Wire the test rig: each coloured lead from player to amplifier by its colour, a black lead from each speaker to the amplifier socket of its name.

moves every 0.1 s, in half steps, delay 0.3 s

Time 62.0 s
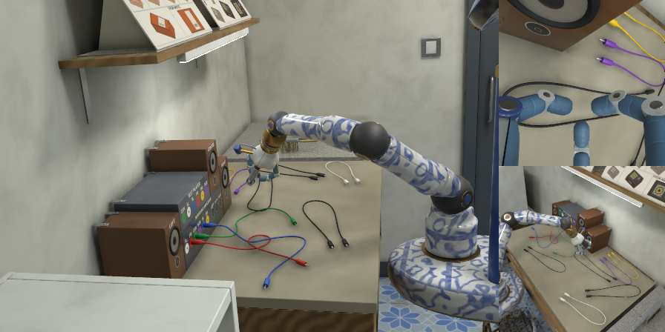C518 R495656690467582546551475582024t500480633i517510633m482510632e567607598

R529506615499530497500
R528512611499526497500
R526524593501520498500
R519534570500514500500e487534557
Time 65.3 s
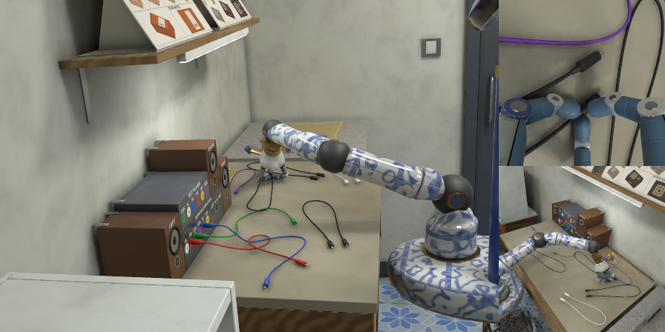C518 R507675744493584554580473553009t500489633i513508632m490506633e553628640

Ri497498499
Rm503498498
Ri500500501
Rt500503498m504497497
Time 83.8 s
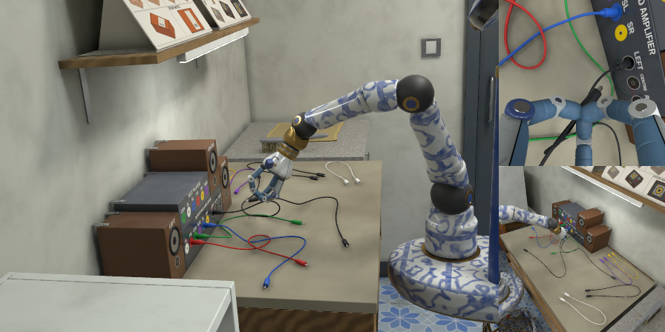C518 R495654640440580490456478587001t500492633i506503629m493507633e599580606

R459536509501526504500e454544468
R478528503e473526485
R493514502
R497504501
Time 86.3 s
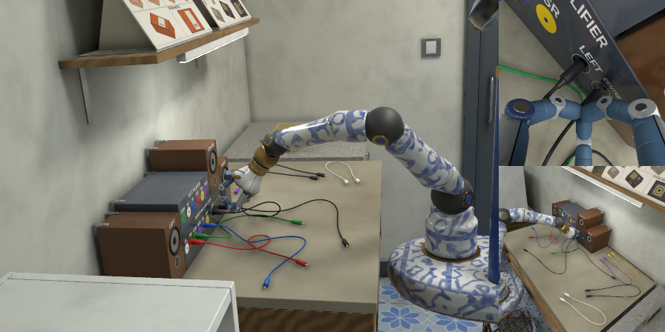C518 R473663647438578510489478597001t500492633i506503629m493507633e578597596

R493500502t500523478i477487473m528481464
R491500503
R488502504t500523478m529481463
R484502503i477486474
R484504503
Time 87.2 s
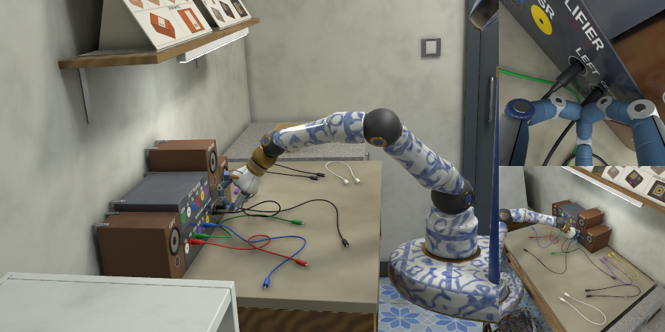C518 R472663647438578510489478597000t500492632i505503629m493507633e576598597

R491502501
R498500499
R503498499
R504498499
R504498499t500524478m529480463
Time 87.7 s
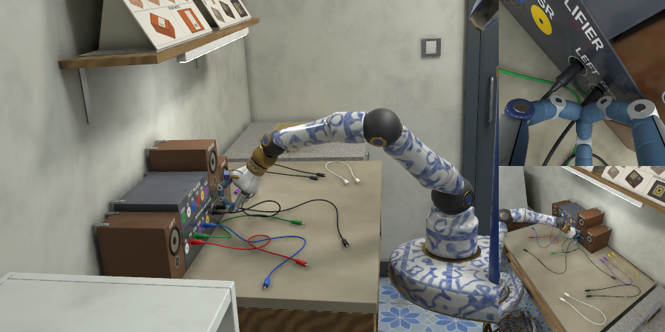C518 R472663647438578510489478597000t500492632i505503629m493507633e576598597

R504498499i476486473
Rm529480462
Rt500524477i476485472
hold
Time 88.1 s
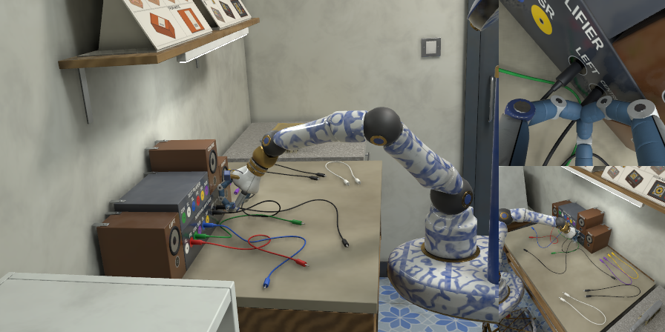C518 R472663647438578510489478597000t500492633i505503629m494507634e577597597

Rt500516484i483489482m522484473
Rt500501494i498498496m505494490
Rt500489499i510505502m491502497
Rt500487500i512507503m488503498
Rt500487502m488504501
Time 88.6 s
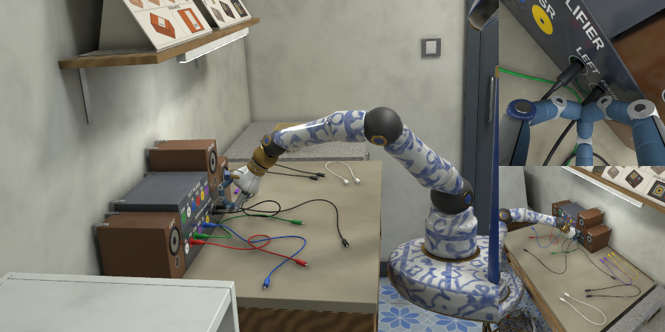C518 R472663647438578510489478597000t500492633i505504630m494507634e577597597

Rt500490501m493503502
Rm498501501
hold
R503500497
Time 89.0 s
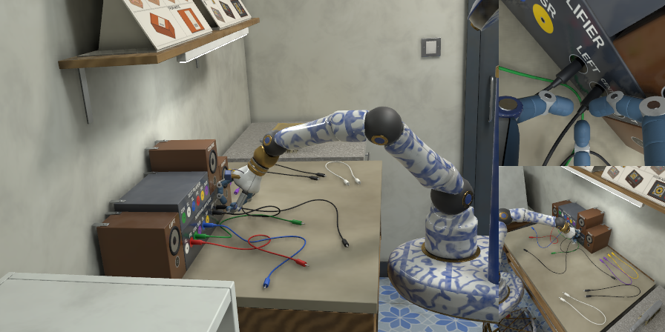C518 R472662647438578510489478597022t500480632i516509632m483510632e578597597

R508498496t500498501
R514494496t500499502
R518490496t500500502
R525480496t500501501
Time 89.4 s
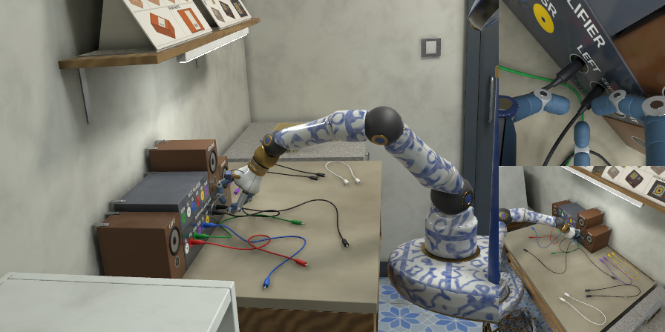C518 R473663647438578510489478597026t500477632i517510633m482510633e578597597

R527470494t500502500e527484490
R527468496t500503499
R520472496
R511482497
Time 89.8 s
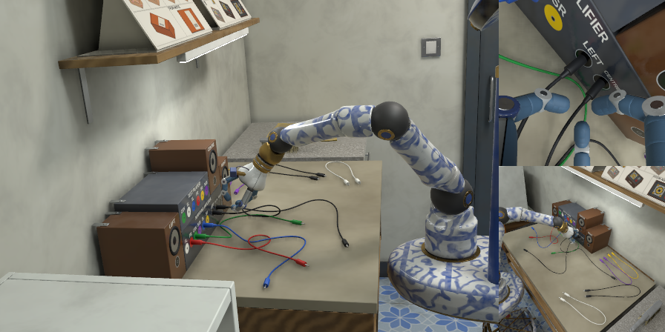C518 R477659646437577510489478597026t500477633i517510633m482510633e582594596

hold
hold
hold
R515500501500496500500
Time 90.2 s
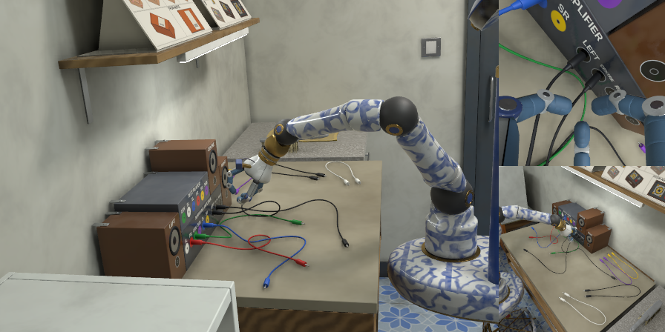C518 R481655645438577510489478597025t500480633i517510633m482510633e586591595

R528498499501490498500
R534496501501472496500
R533500503502452494500
R532502504503440492500e504478563
R529502501503436492500e490490554
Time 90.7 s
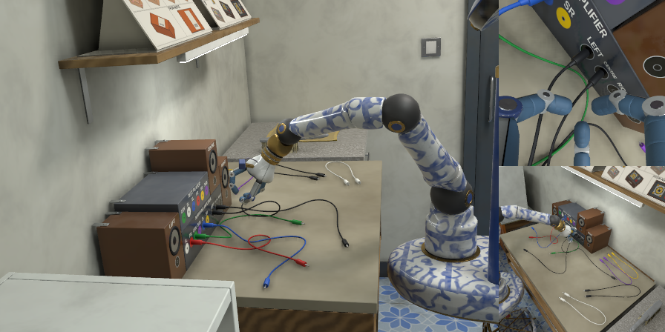C518 R484654645438578508486478597025t500480633i517510633m482510633e589589596

R525504500502436494500e480500548
R525504502502438494500e473508544
R523504501504438495500e468514540
R521504501504436495500e462518538
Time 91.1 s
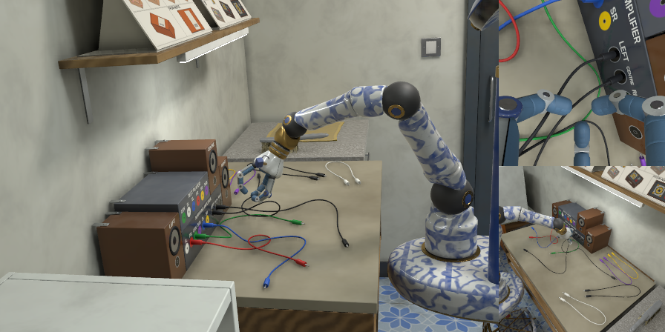C518 R491655645442580486448477582024t500480633i517510633m482510633e591584608

R520504503505436497500e461522535
R520504503505436497500e461526534
R521504501505436497500e462526532
R521504501504436499500e463528530
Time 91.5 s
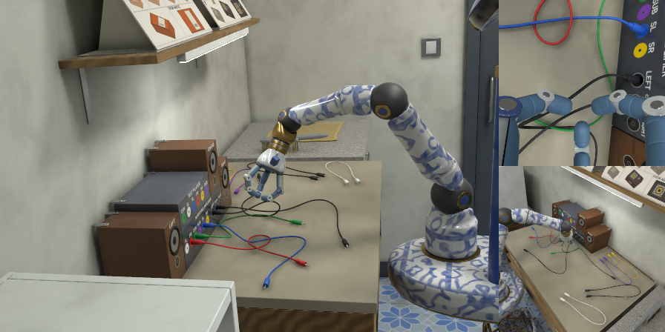C518 R496656645457583464416477549024t500480633i517510633m482510633e585586616

R519504500504438499500
R520504498504436499500
R520506498504436501500
R522508499504438501500
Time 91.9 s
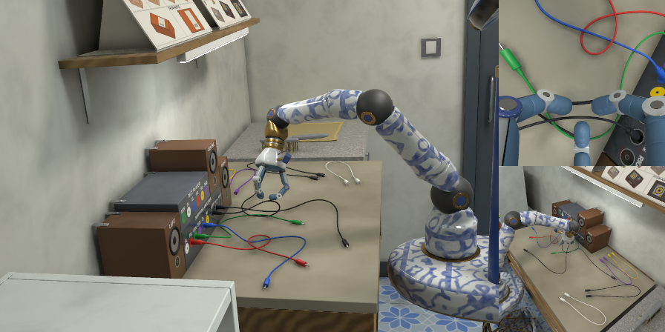C518 R501656645478585452403477504024t500480633i517510633m482510633e577591623

R522508497504438501500
R522510497503436503500
R524514497503436503500e482518496
R524516497503440503500e484514491
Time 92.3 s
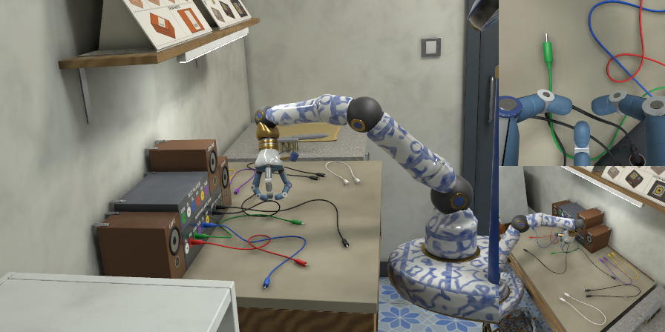C518 R507658644501587450412477459024t500480633i517510633m482510633e571597628

R527520496498450499500
R527522496494462498500
R522520499491478495500
R515514499490492492500
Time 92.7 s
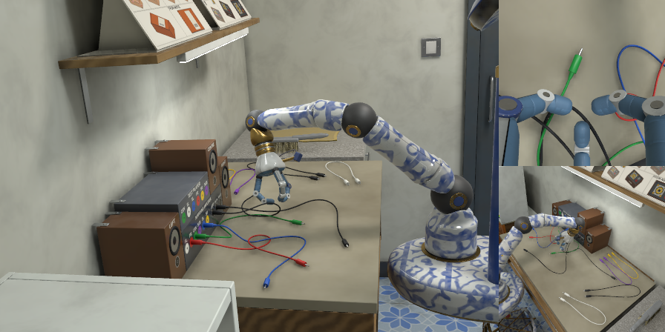C518 R512660644521588457441477423024t500480633i517510633m482510633e568600628

R508508501
R504502501
hold
hold
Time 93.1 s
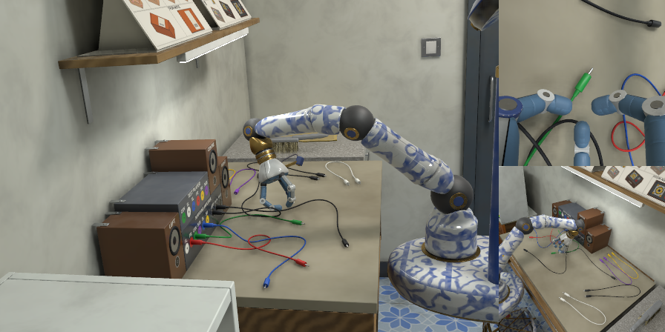C518 R517664644531584457455473415024t500480633i517510633m482510633e566602629

R506508494500494500500
R511516487500486500500
R515522482500482500500
R515528480500482500500
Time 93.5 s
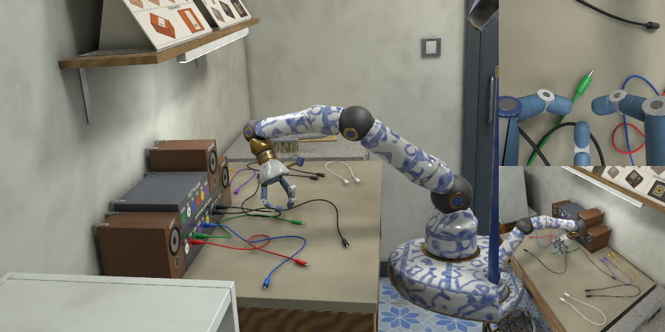C518 R518665644532584456454473415024t500480633i517510633m482510633e566602629

R511530485500488500500
R506528494
R503522499
R503516499m501499500
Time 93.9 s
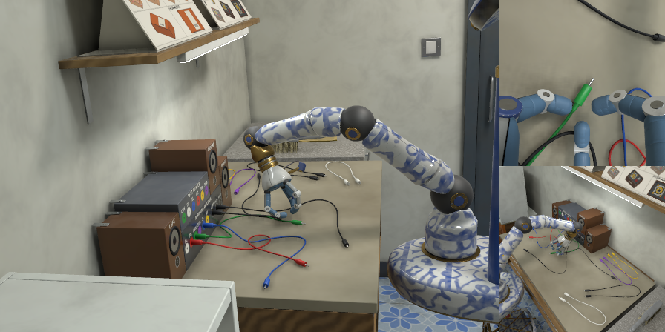C518 R521669640537584460464473411025t500480633i517510633m482510633e567601626

hold
hold
R501506498t500501501i499499500m502498500
Rt500504501i496497500m504497500
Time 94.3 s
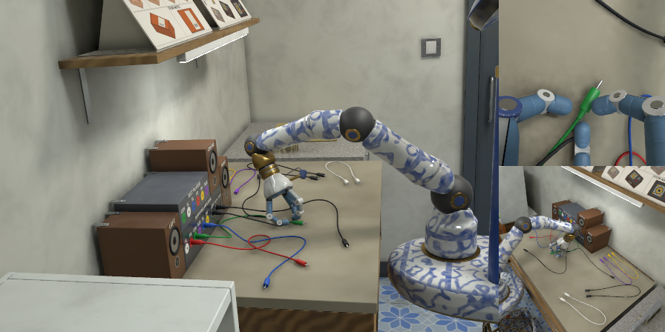C518 R521674640537584460466472410025t500480632i517510633m482511633e566602625

hold
Rt500505500i496498500m504496500
Rt500504500i495498500m500499500
Rt500504500i496498500
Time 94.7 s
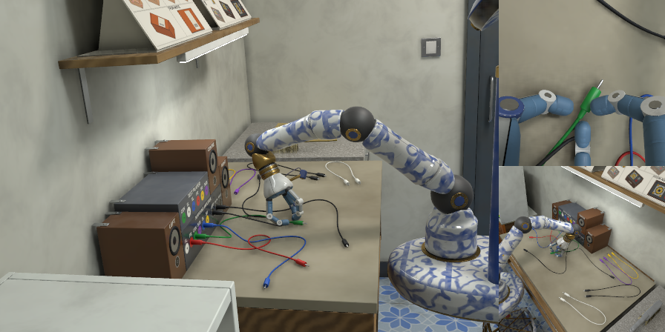C518 R521674640537584461466473410021t500482633i516509633m483511633e566602625

Rt500504500i499500500
Rt500505500i501500500
R503506499t500505500
Rt500505500
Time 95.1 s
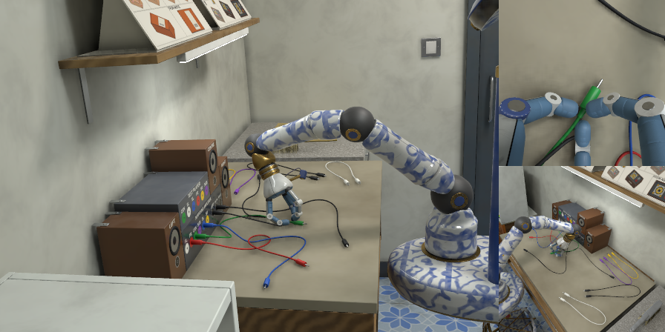C518 R521674640537584460466472410014t500487633i512507632m483511633e566602625

Rt500505500
Rt500505500
Rt500502498i498499499m502497498
Rt500503497i494497497m505495497
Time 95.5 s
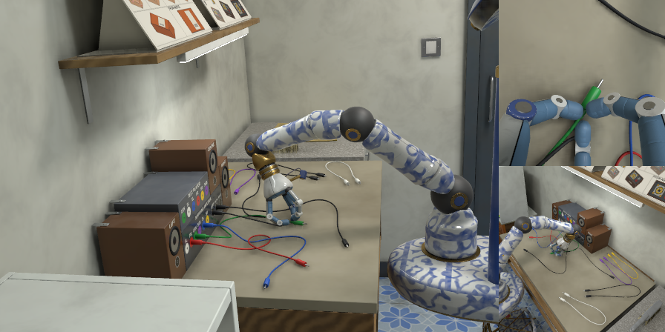C518 R521674640537584460466472410011t500493633i512507632m484511633e566602625

Rm506495497
Ri495497498
Rt500502499
Ri497498499m505496498
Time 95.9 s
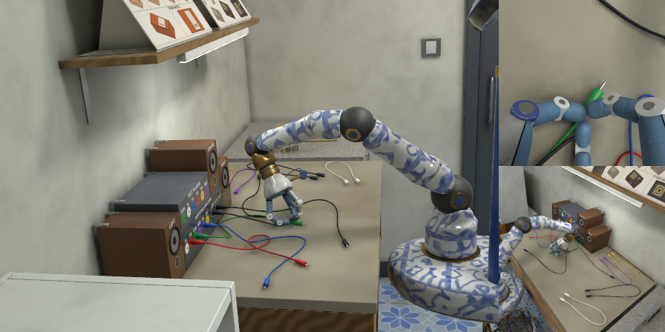C518 R521674639537584460466472410008t500496632i511507631m484510632e566602625

Rt500498501i499499502m498500501
Ri498498502
R504498499
R503488499i496498501
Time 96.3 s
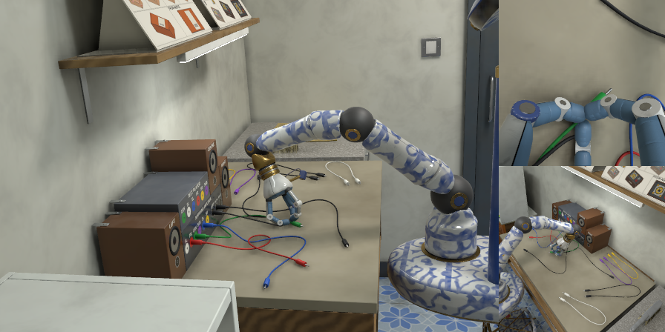C518 R521674639537584460466472410005t500497631i509506631m486510631e566602625

R501476498i495498500m499499501e500498494
R500468500i495497499
R500466500i494497499
R500462500i494497499
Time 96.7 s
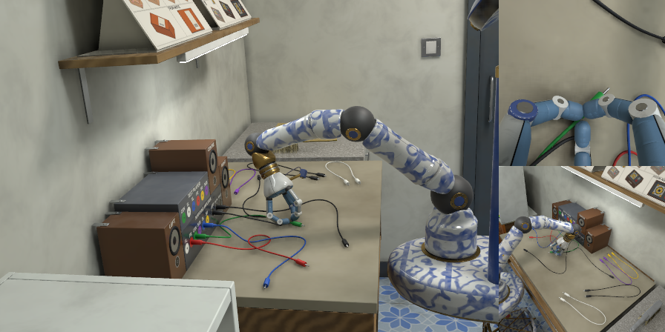C518 R521673639537584460466472410007t500494633i508504633m483510632e567601625

R500464500i494497498
R500478500t500504497i495497495m504498497
Rt500508495i490495491m509495495
Rt500511492i486492487m513493492
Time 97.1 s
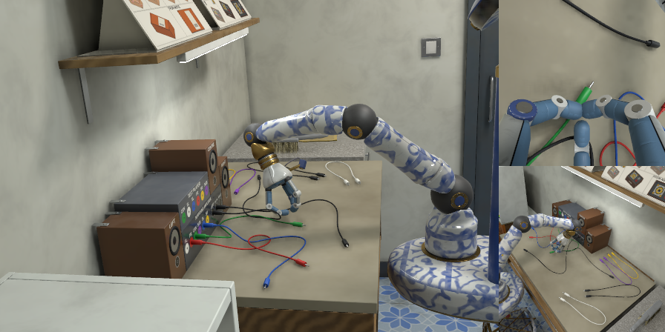C518 R521665639537584461466473410006t500493634i506503635m483510633e568600625

R500500500i486492487
R500506500t500510493i487490488m507496496
R500518500
R500530500
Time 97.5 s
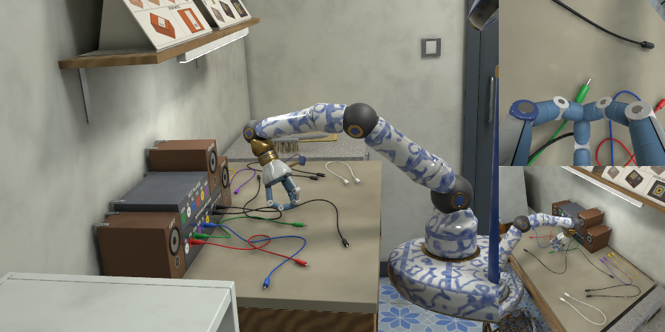C518 R521663639537584460466473410000t500495632i504505633m491505628e568599625

R502540501t500510493i486490488
R502542501
R500538500
R500528500
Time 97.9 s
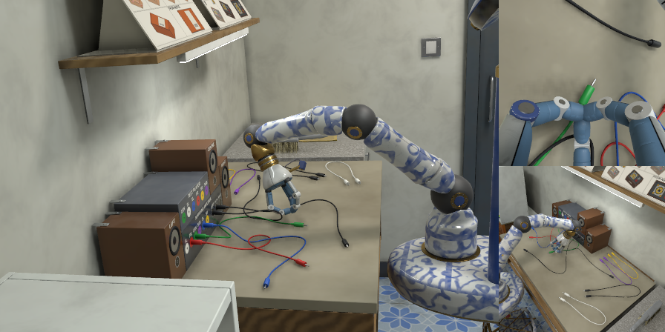C518 R521668639538584460466473410000t500495632i504505633m491505629e567600625

hold
hold
hold
Rt500508493i488490489
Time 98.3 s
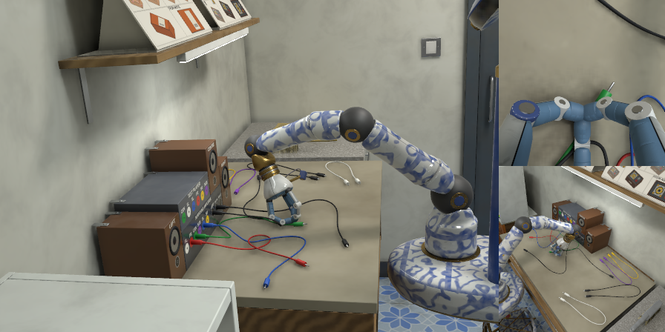C518 R521675639537584460466472410000t500496633i504505633m491506629e566602625

Rt500500497i497496494m500499499
Rt500489499i508502498m494503502
Rt500485501i513505500m491504504
Rt500487501i511506501m490505505
Rt500490502m489505506
Rt500493501i503502500m489504505
